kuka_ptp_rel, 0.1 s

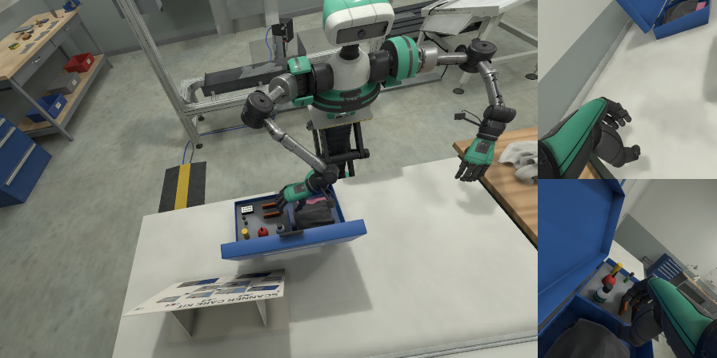R joints 116 40 -131 99 -109 105 -36, 490 -344 961, 0 -28 -96, -1 -96 28, 42, tips 14 18 124, 21 75 125, 4 75 125, -13 76 122, -27 78 109. L joints 51 86 -52 112 97 -51 -19, 460 321 965, 0 0 -100, -77 64 0, 44, tips 15 -17 124, 21 -76 126, 4 -76 125, -13 -77 122, -27 -79 109. Torso joints 280. Base. Camera 974 -364 1781, -62 -4 -78, 12 98 -14

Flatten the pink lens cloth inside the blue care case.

R: PTP_REL {A1 0.45, A2 0.25, A3 0.07, A4 0.23, A5 0.07, A6 0.26, A7 -0.28}
R: GRIP(41.5)
L: GRIP(44.1)
